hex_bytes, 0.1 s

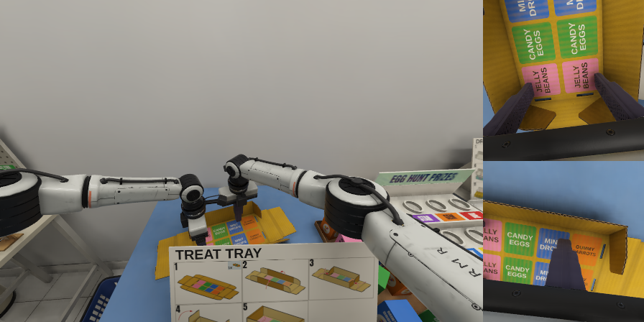R -13 539 420, -2 100 5, 94 0 35, 0. L -140 557 327, 0 100 0, 34 -1 -94, 102. Base. Camera 1378, 0 54 84, 100 0 0

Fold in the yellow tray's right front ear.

71986374F8077E5805FFF83A7FC829800800800332800800800
